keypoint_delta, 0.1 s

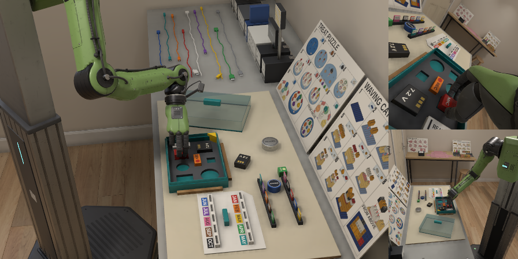R -85 920 1275, -7 100 -6, 8 -5 -100, 23, tips 15 27 124, 24 65 126, 6 65 125, -10 43 56. Base. Camera 1789, -3 55 83, 100 5 0

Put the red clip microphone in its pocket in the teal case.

R500506500501499485499501514t502515496i499491498m500494498r500500500
